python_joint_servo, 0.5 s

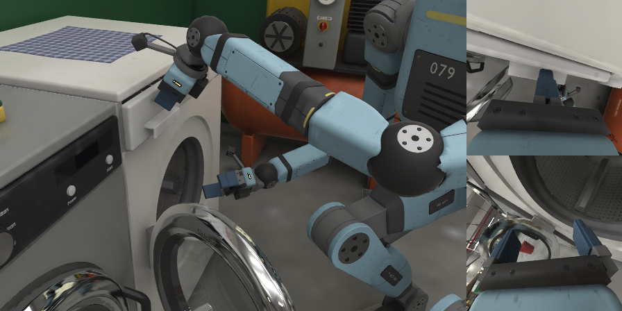R joints -28 19 8 104 1 18 -115, 441 -439 493, 99 6 8, 10 -70 -71, 94. L joints 76 -21 -68 58 -127 70 37, 608 -337 803, 32 -49 -81, -64 -74 19, 0. Torso joints 23. Camera 872 441 1112, -43 -77 -47, -88 46 4
right.servo_j([-0.487, 0.337, 0.133, 1.817, 0.021, 0.311, -2.010])
right.gripper.move(0.094)
left.servo_j([1.323, -0.372, -1.195, 1.015, -2.210, 1.230, 0.641])
left.gripper.move(0.000)
torso.move(0.023)

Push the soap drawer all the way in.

right.servo_j([-0.487, 0.338, 0.132, 1.816, 0.021, 0.312, -2.010])
left.servo_j([1.349, -0.408, -1.208, 0.920, -2.184, 1.172, 0.604])
